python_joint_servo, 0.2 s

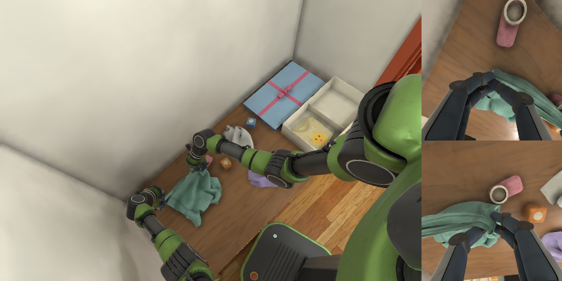R joints -1 19 61 40 -68 101, 597 -146 114, 0 0 -100, -36 -93 0, 0, tips 0 -5 146, 12 6 148, -12 4 147. L joints -8 36 32 43 -58 95, 657 81 114, -1 1 -100, 29 -96 -1, 0, tips 0 1 145, 12 -4 146, -12 -1 146. Torso joints 795. Base. Camera 185 80 1257, 35 -29 -89, -83 -54 -15
right.servo_j([-0.016, 0.328, 1.073, 0.700, -1.192, 1.754])
right.gripper.move(0.000)
right.move_thumb(0.000, -0.005, 0.146)
right.move_index(0.012, 0.006, 0.148)
right.move_middle(-0.012, 0.004, 0.147)
left.servo_j([-0.131, 0.636, 0.566, 0.751, -1.021, 1.651])
left.gripper.move(0.000)
left.move_thumb(0.000, 0.001, 0.145)
left.move_index(0.012, -0.004, 0.146)
left.move_middle(-0.012, -0.001, 0.146)
torso.move(0.795)
base.move(0.000, 0.000, 0.000)

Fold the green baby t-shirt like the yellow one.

right.servo_j([-0.019, 0.300, 1.245, 0.669, -1.302, 1.854])
right.move_thumb(0.000, 0.021, 0.131)
right.move_index(0.012, -0.015, 0.137)
right.move_middle(-0.012, -0.016, 0.137)
left.servo_j([-0.133, 0.544, 0.868, 0.680, -1.177, 1.807])
left.move_thumb(0.000, -0.020, 0.131)
left.move_index(0.012, 0.012, 0.137)
left.move_middle(-0.012, 0.014, 0.137)
